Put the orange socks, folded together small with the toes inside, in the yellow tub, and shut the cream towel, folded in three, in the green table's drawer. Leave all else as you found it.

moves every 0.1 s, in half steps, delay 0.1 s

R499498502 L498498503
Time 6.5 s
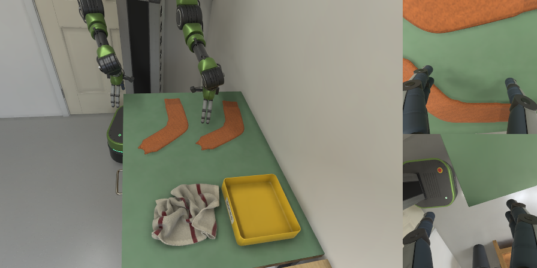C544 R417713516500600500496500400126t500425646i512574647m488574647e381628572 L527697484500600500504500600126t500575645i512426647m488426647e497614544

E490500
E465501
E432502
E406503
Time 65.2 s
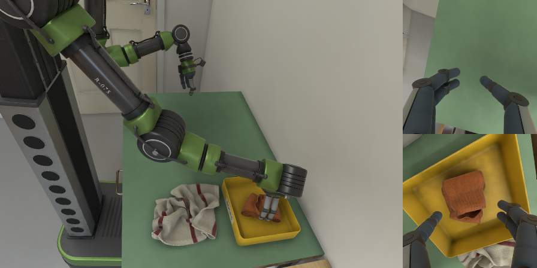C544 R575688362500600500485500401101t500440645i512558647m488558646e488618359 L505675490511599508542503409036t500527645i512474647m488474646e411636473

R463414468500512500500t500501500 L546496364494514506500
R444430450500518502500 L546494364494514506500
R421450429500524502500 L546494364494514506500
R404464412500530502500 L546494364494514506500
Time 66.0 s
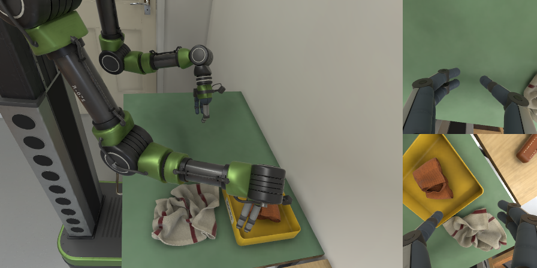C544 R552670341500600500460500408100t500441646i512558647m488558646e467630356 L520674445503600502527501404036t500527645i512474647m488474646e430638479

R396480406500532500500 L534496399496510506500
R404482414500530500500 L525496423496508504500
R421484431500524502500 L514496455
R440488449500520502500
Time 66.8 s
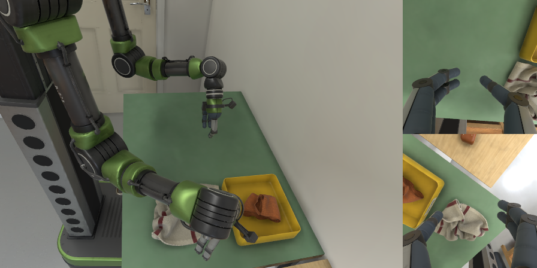C544 R529665320500600501438501421100t500441646i512558647m488558646e451635355 L526673426500600500521500402036t500527645i512474647m488474646e444636473

hold
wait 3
L498498504
hold
hold
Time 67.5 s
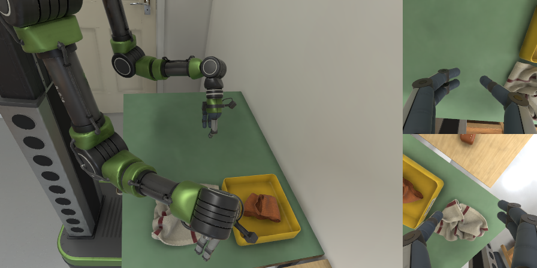C544 R529665320500600501438500421100t500441646i512558647m488558646e451635354 L527673426500600500521500402036t500527645i512474647m488474646e444636473

hold
B499499501
B495493507
B487480517
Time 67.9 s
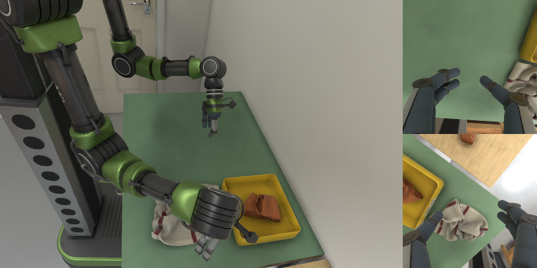C544 R529665320500600500439500421100t500441646i512558647m488558646e451635354 L526673427500600500521500402036t500527645i512474647m488474646e444636473

B479467529
B474458537
B472454540
B472455538
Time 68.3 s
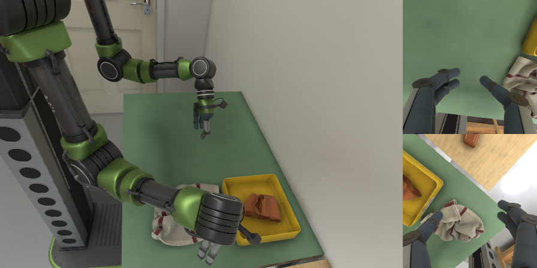C544 R529665316500600500446500416100t500441646i512558647m488558646e449635345 L517673423500600500530500405036t500527645i512474647m488474646e432636463

B476462532
B484474523
L504502513 B493489511
hold
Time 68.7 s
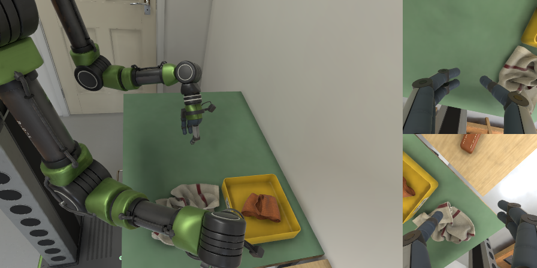C544 R530666310500600501453501412100t500441646i512558647m488558646e448635333 L508673415500600501538501407036t500527645i512474647m488474646e420636448

hold
hold
hold
hold
